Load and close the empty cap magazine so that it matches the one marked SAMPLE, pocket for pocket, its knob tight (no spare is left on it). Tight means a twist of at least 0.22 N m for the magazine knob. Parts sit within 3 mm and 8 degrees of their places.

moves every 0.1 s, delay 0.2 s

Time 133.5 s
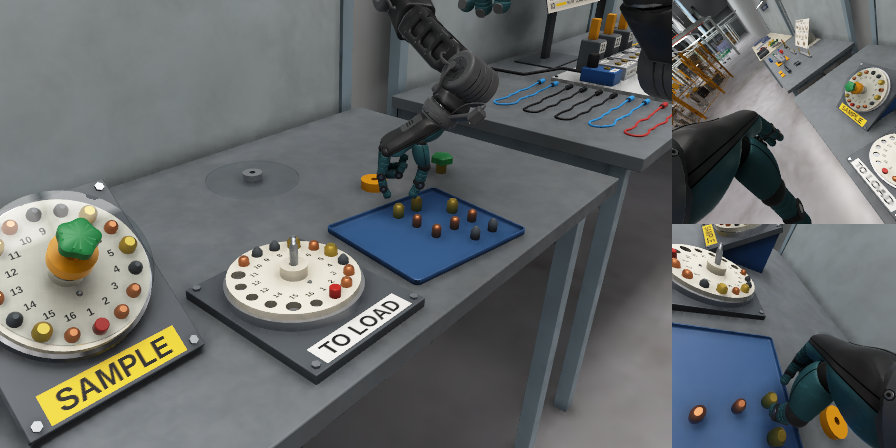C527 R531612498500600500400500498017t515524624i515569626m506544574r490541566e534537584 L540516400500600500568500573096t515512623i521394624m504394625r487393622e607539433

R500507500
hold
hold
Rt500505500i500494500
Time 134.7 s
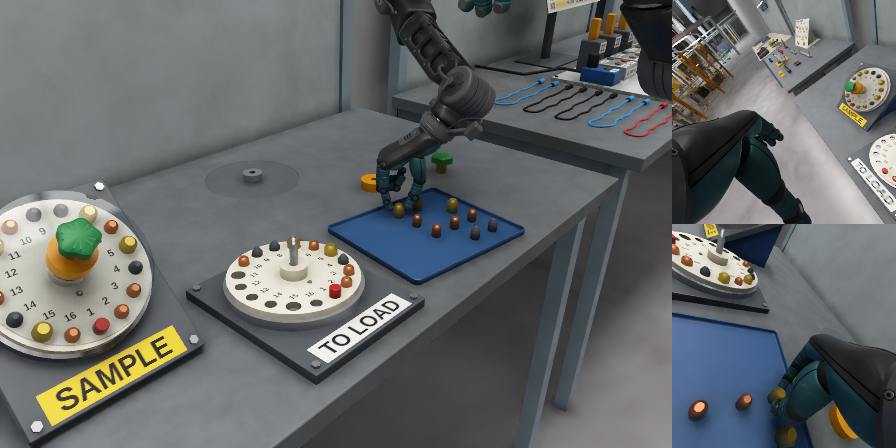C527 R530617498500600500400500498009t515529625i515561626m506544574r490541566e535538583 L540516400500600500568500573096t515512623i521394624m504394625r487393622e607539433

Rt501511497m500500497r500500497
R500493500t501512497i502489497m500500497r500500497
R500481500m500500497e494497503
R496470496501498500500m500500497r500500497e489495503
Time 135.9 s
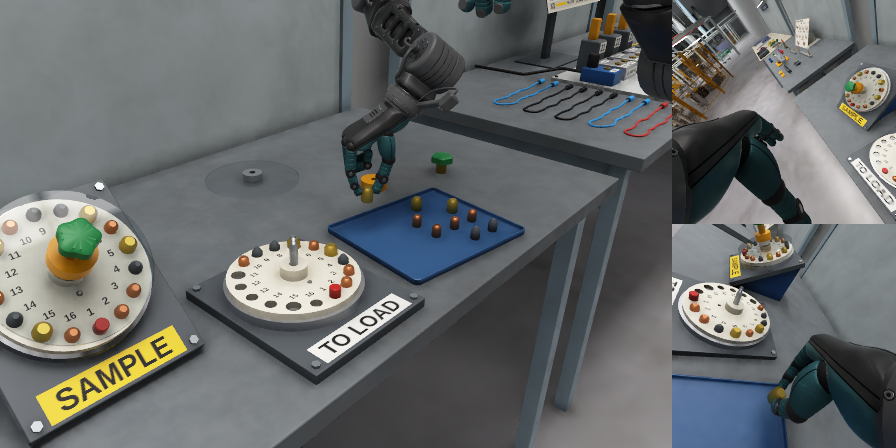C527 R513602479500600500402501479007t515530624i516560626m507544564r490542557e524538576 L540516400500600500568500573096t515512623i521394624m504394625r487393622e607539433

R463498462499491500500e483501474
R463498462500491500500e483500473
R463498462500490500500e483499471
R463497462499490500500e484497471
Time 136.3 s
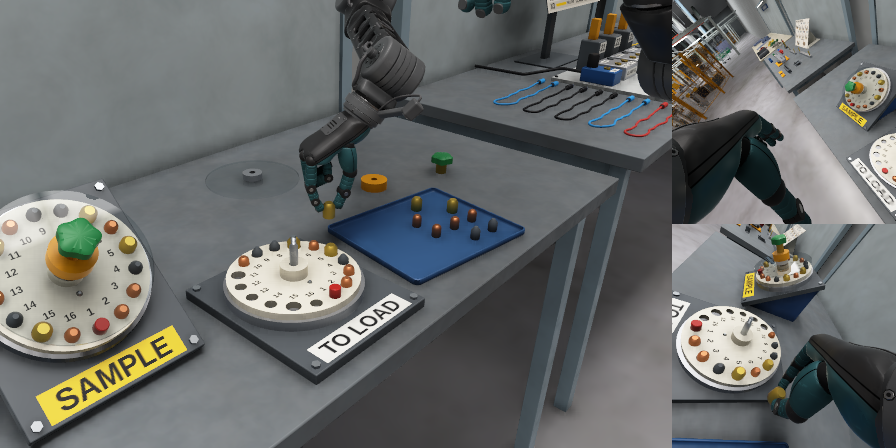C527 R497601464501600500406501467007t515530624i516560626m507545562r490543556e516538564 L540516400500600500568500573096t515512623i521394624m504394625r487393622e608539434

R463497463499491500500e485496470
R464498463500491500500t502511497r500501499e486495468
R465499463500491500500e488494467
R468502467499492500500e490494470
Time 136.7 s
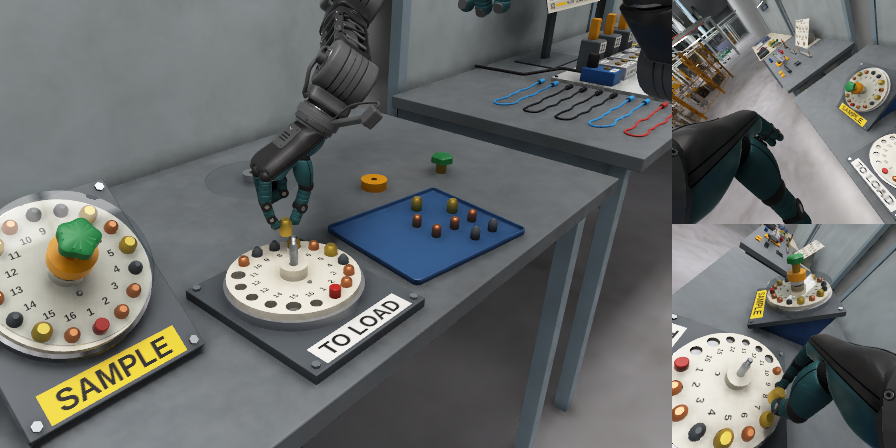C527 R481600448501600500411501454007t515530624i516560626m507545562r490543556e509537551 L540516400500600500568500573096t515512623i521394624m504394625r487393622e607539433

R474507474499493500500
R483513483499495501500
R492518492500497501500
R499516498500498500500
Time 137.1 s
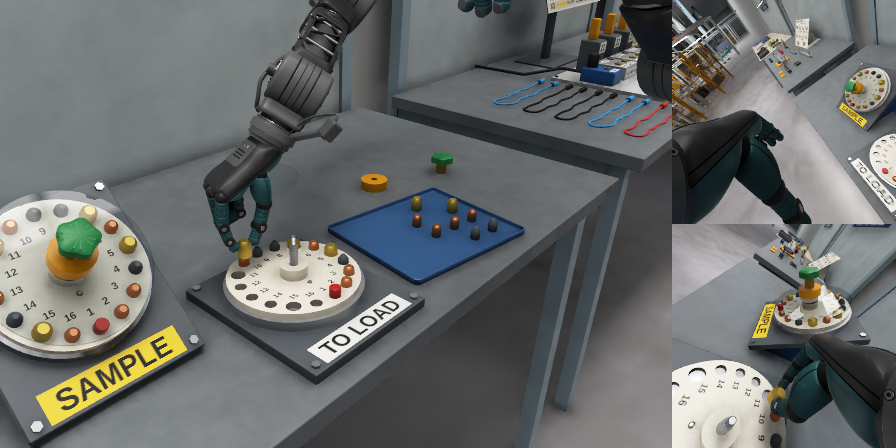C527 R469602435501600500417501444007t516530624i516560626m507545562r490544555e505535538 L540516400500600500568500573096t515512623i521394624m504394625r487393622e607539433

R500508501
hold
hold
hold
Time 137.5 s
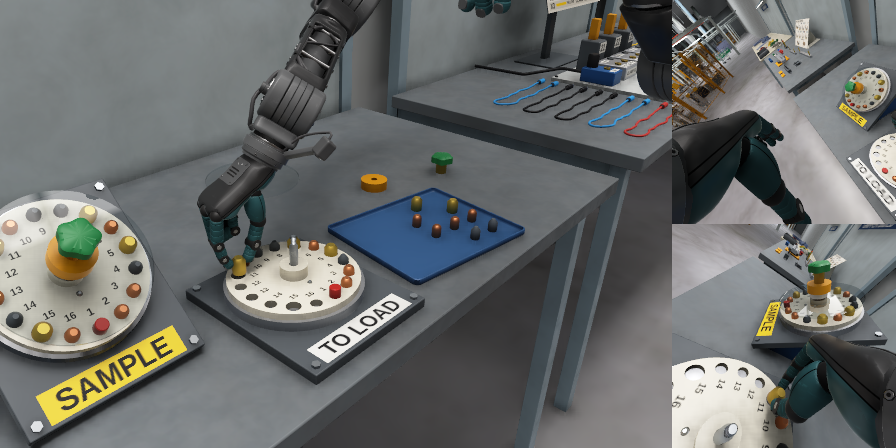C527 R468607434501600500419501442007t516530624i516560626m507545562r490544555e506536535 L540516400500600500568500573096t515512623i521394624m504394625r487393622e607539433

R499501500
R498502500
R499503500
R500504500
R500507500
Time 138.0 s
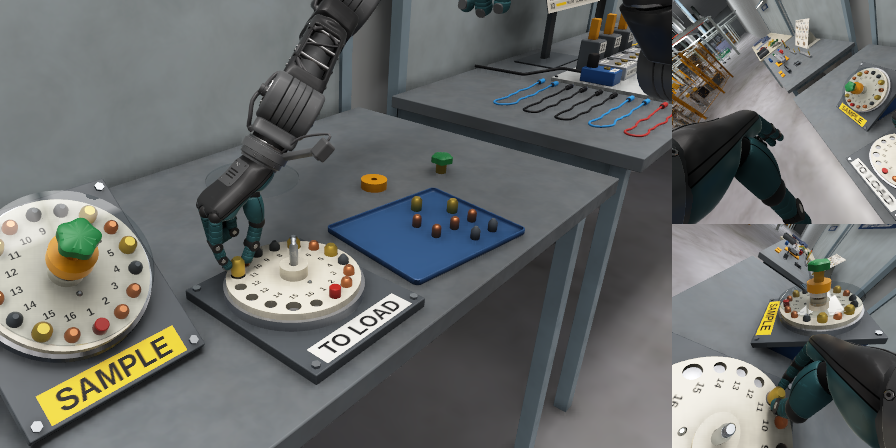C527 R467608434501600500418501442007t516530624i516560626m507545562r490544555e506536535 L540516400500600500568500573096t515512623i521394624m504394625r487393622e607539433

R500508500
hold
hold
hold
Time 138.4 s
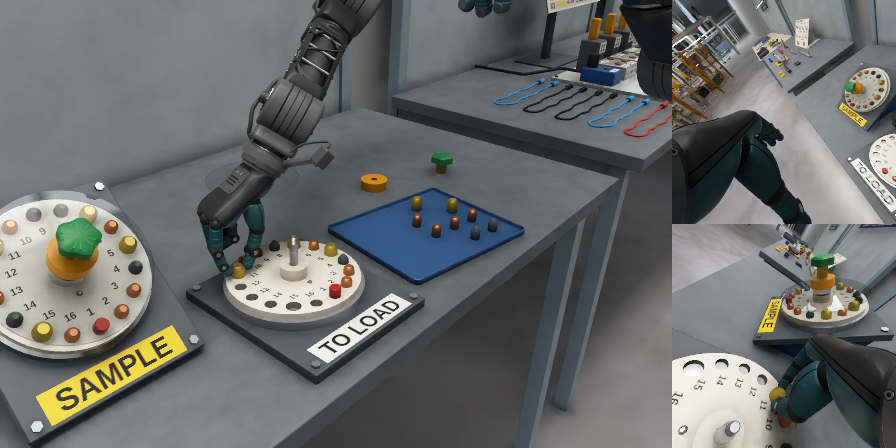C527 R468611434501600500418501442007t516530624i516560626m507545562r490544555e507536534 L540516400500600500568500573096t515512623i521394624m504394625r487393622e607539433

Rt501506498i501494498
Rt500501500i500499500
Rt500498500i500502500
Rt500496500i500504500
Rt500494500i500508500m500500502r500499502
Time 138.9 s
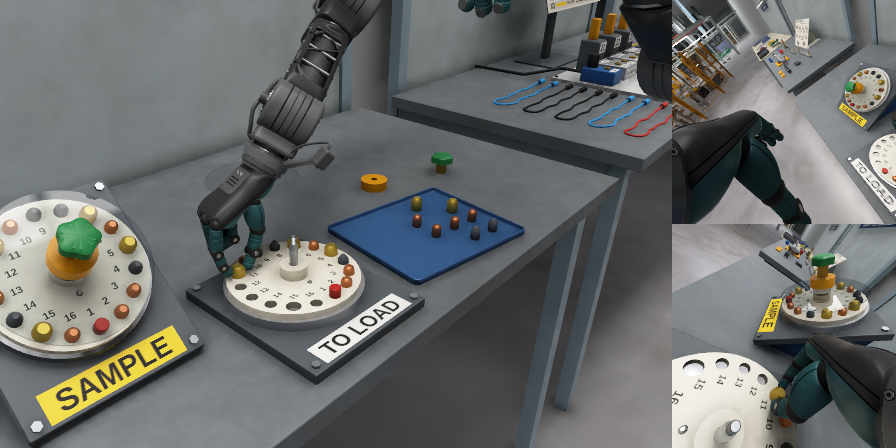C527 R468611434501600500418500442008t516530624i516560626m507545562r490544555e507536534 L540516400500600500568500573096t515512623i521394624m504394625r487393622e607539433

Ri499507500m500497504r500499505
Rt499499500i499504500m500498507r500499505
Rm500498508r500499505
R500494500m500500506r500499505
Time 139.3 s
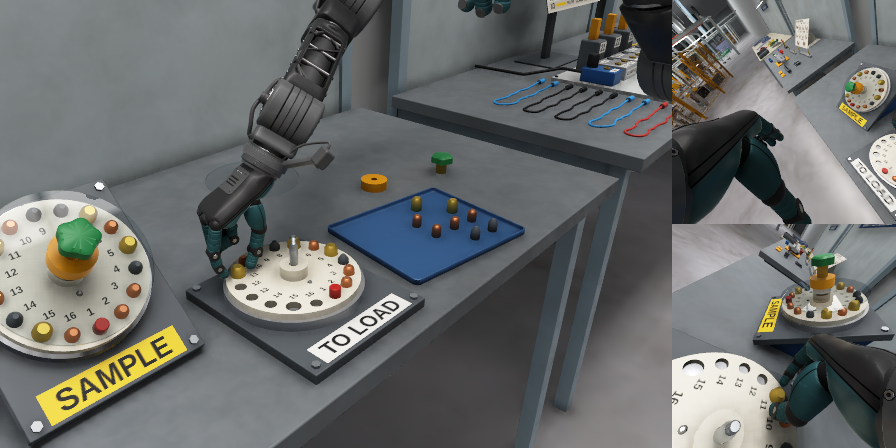C527 R468611434501600500418500442017t516524624i516568626m507544564r490543558e507536534 L540516400500600500568500573096t515512623i521394624m504394625r487393622e607539433

R500481500t500501500m500500502r500499504
R507473504500498500500m499501502r500499503
R520472512500495500500
R533481520500492500500e495496533
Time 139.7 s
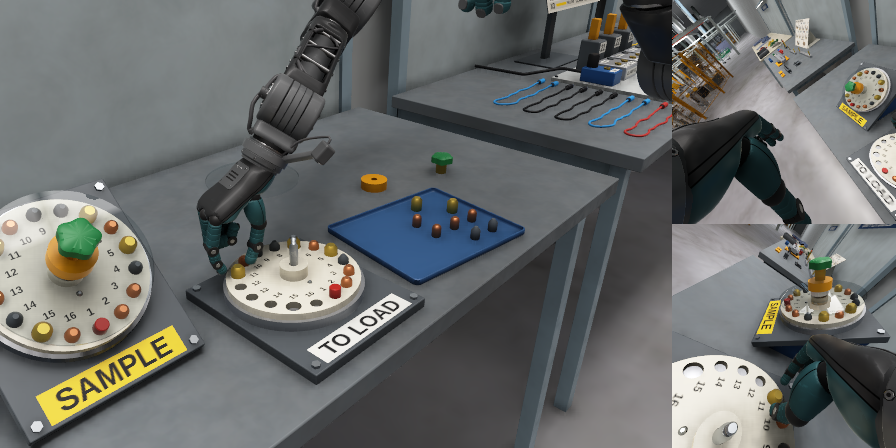C527 R468607434501600500418500442016t515525624i515569626m507543572r490541564e506536535 L540516400500600500568500573096t515512623i521394624m504394625r487393622e607539433

R541492525500491500500m500500501e499497535
R545500526500490500500e503498534
R547503527500490499500e505498532
R546503527501491499500e505497531
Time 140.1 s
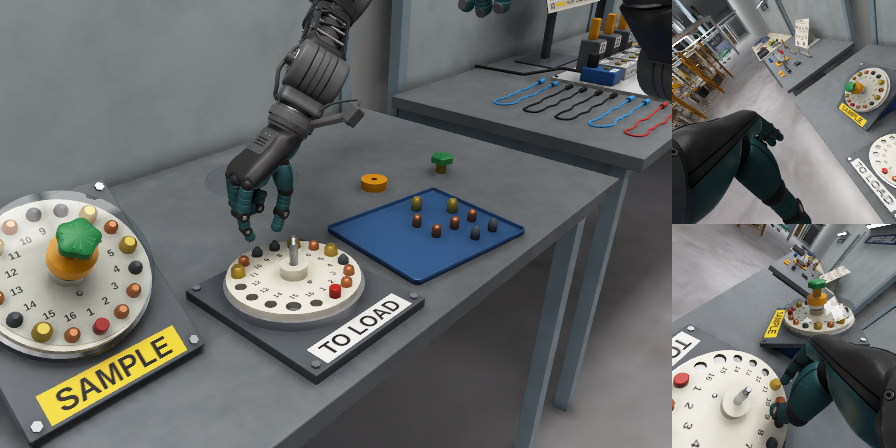C527 R479599441500600500424500434016t515525624i515569626m506543573r490541566e504534548 L540516400500600500568500573096t515512623i521394624m504394625r487393622e607539433

R545502527501491500500e505497529
R546502527500491500500
R546503527500490499500
R546503527500490499500
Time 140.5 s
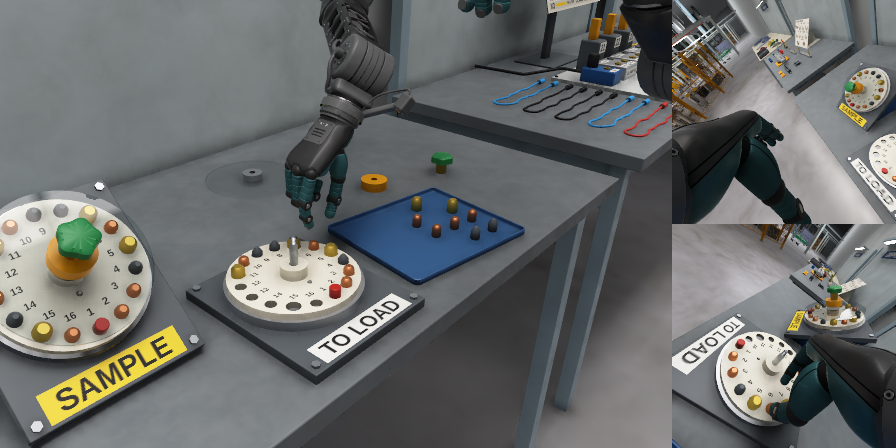C527 R499599452500600500434500425016t515525624i515569626m506543574r490541566e507533561 L540516400500600500568500573096t515512623i521394624m504394625r487393622e607539433

R545503527500491500500
R546503527500491500500
R546503527500491500500e506494519
R544503527501491500500
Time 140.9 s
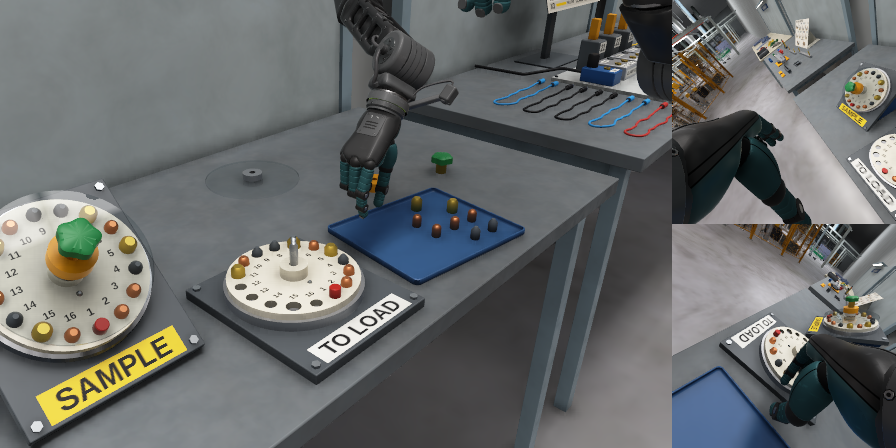C527 R518600464500600499445500416016t515525624i515569626m506543574r490541566e510532572 L540516400500600500568500573096t515512623i521394624m504394625r487393622e607539433

R543504526501491499500
R538510522500491499500
R529517516500492500500
R516522510500495500500
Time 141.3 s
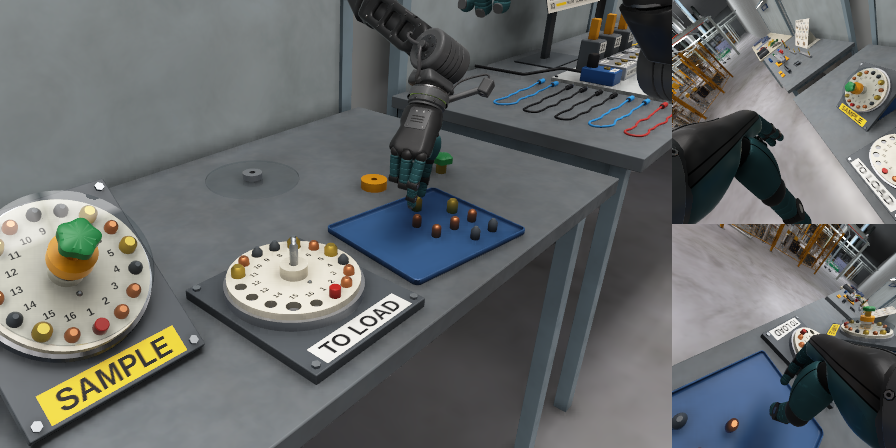C527 R537602475500600500457500410016t515525624i515569626m506543574r490541566e514530579 L540516400500600500568500573096t515512623i521394624m504394625r487393622e607539433

R507522504500497500500
R501517501
hold
hold
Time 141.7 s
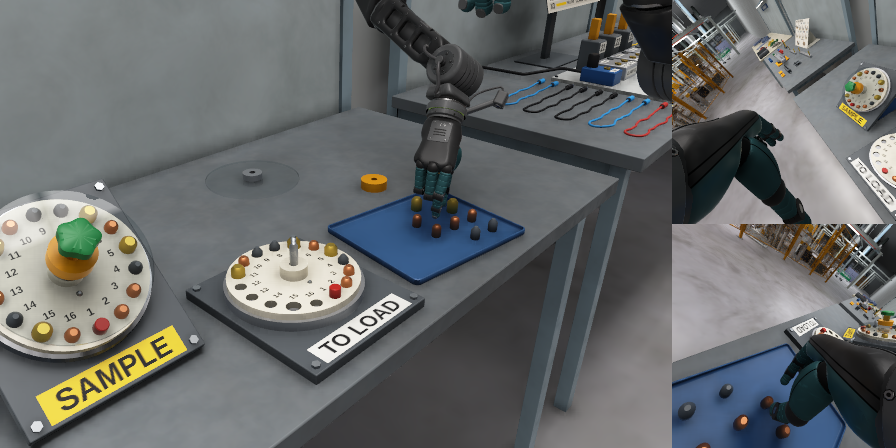C527 R545610480500600500464500407016t515525624i515569626m506543574r490541566e517531581 L540516400500600500568500573096t515512623i521394624m504394625r487393622e607539433

hold
R499508499500500499500
R498515499
R499516499
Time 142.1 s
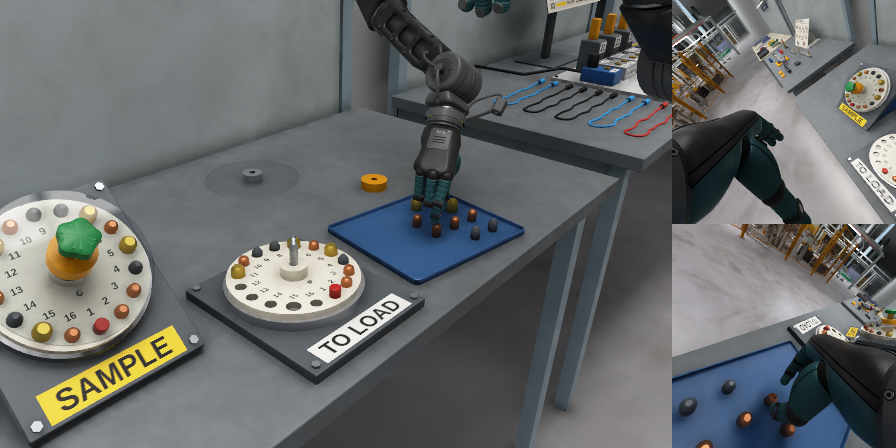C527 R545612480500600500465500406016t515525624i515569626m506543574r490541566e518531581 L540516400500600500568500573096t515512623i521394624m504394625r487393622e607539433

R500513500
hold
hold
R500500500
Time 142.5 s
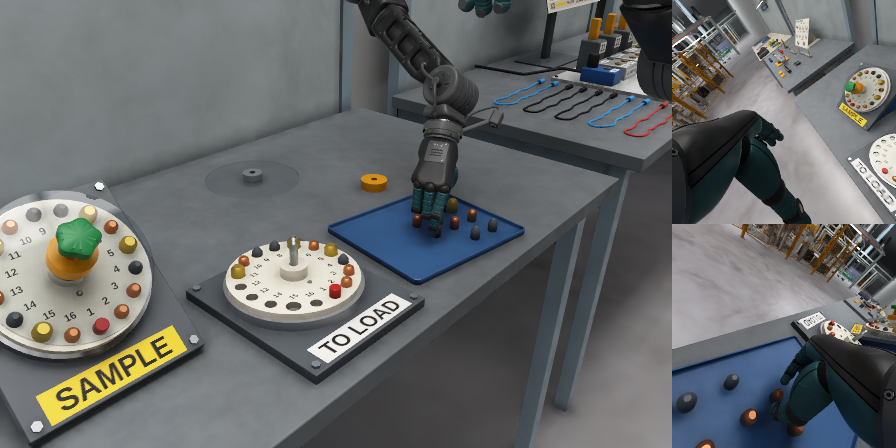C527 R545618479501600500465500406016t515525624i515569626m506543574r490541566e519533580 L540516400500600500568500573096t515512623i521394624m504394625r487393622e607539433

hold
Rt500505500i500494500
hold
Ri500493500
Rt500504500i501493500
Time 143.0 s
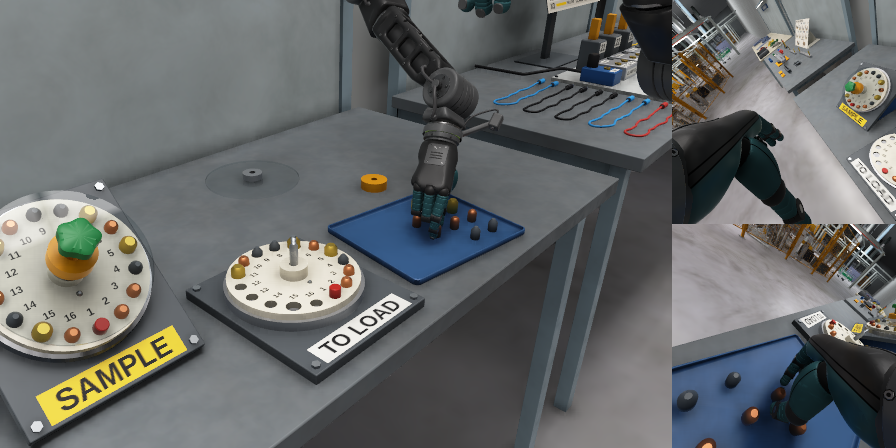C527 R545618480501600500465500406012t515528624i515566626m506543574r490541566e520533580 L540516400500600500568500573096t515512623i521394624m504394625r487393622e607539433

Rt500504500i501493500
Rt500504500i501493499
Rt500502499i500495498
Rt500507498i501492497m500500499r500500499
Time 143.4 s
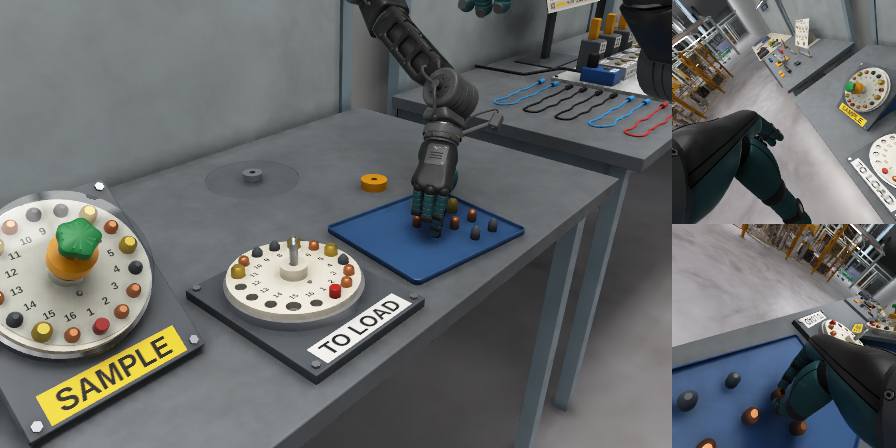C527 R545618479501600500465500406005t515531625i516560626m506543574r490541566e520533580 L540516400500600500568500573096t515512623i521394624m504394625r487393622e607539433

Rt501512496i502489496m500500497r500500497
Rt501513496
R499498500i502489496m500500497r500500497
R498486499i501488496m500500497r500500497e492494501
